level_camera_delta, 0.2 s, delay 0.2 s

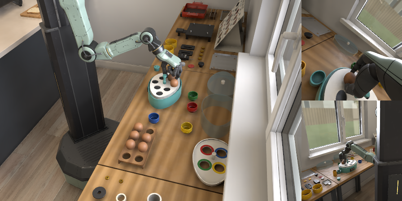R 102 858 1266, 1 100 -1, 95 -1 -32, 22, tips 20 28 148, 20 83 150, 8 54 76, -13 51 68. Base. Camera 957, -1 63 78, 100 1 0

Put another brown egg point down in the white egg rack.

R500502500500500500501t500499500i500501500m500499501r500499500 B500500500
